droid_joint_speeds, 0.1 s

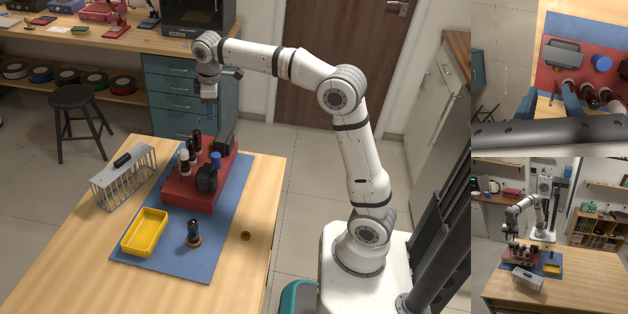R joints 18 19 74 -7 83 149, 578 -195 1069, 2 -13 -99, -23 96 -13, 38. Torso joints 339. Base. Camera 314 731 1698, 14 -75 -65, -98 -21 2

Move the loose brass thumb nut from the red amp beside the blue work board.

[0.12, 0.03, 0.21, 0.30, -0.19, 0.52, 0.65, 0.000, 0.000, 0.000, 0.00]
